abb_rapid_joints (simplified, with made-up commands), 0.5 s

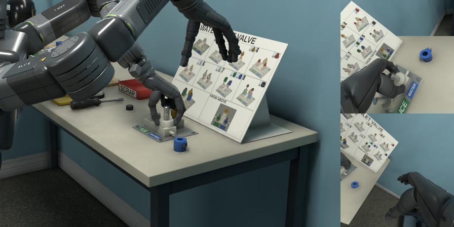R joints 125 48 -81 90 -85 84 -158, 541 -220 282, 0 0 -100, 92 38 0, 96, tips 15 -12 123, 21 106 124, 4 106 125, -13 107 122, -28 104 102. L joints 127 26 -118 116 67 -63 93, 491 54 44, 0 1 -100, -100 9 0, 34, tips 20 -25 124, 21 -76 126, 6 -71 125, -9 -40 63, -21 -39 57. Torso joints 198. Camera 260 -1452 564, 15 94 -31, 99 -16 1
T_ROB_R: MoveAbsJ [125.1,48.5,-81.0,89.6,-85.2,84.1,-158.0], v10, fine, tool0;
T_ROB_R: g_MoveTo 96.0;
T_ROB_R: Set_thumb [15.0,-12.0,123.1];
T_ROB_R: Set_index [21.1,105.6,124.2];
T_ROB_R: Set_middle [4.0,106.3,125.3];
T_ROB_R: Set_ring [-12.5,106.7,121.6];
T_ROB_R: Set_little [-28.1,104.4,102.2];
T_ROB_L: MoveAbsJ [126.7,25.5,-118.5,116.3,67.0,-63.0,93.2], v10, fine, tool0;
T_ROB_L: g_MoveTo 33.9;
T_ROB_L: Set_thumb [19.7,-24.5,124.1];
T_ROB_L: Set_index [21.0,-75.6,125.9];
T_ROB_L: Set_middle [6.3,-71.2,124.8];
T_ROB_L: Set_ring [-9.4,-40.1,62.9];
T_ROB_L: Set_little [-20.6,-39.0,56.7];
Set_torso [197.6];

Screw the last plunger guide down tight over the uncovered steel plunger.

T_ROB_R: MoveAbsJ [125.1,49.2,-80.9,90.2,-85.0,84.1,-157.9], v10, fine, tool0;
T_ROB_L: MoveAbsJ [124.4,35.5,-119.1,110.6,91.0,-36.2,23.6], v80, fine, tool0;
T_ROB_L: g_MoveTo 0.0;
T_ROB_L: Set_thumb [18.7,-54.1,114.0];
T_ROB_L: Set_index [22.0,-54.0,120.9];
T_ROB_L: Set_middle [6.0,-58.3,120.2];
T_ROB_L: Set_ring [-10.4,-40.2,58.0];
T_ROB_L: Set_little [-20.5,-39.8,52.9];
